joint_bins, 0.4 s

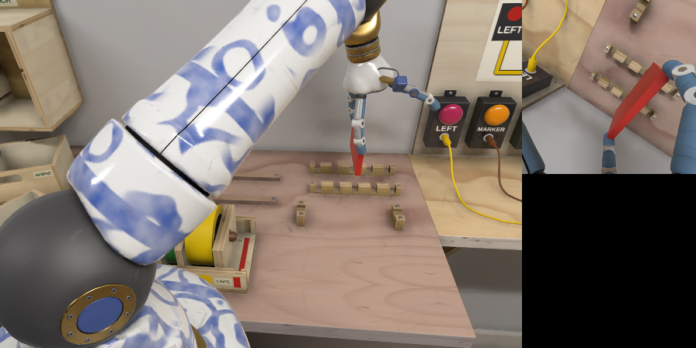R joints 46 57 44 67 -55 69 -87, 597 -305 147, 0 -28 -96, -1 96 -28, 142, tips 0 -112 126, 66 37 146, -66 38 146. Torso joints 554. Base. Camera -113 -163 527, 81 11 -58, 11 -99 -4

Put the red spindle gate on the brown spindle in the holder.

161 78 146 202 140 115 147 255 128 128 128 128 128 128 128 128 128 128 128 128 128
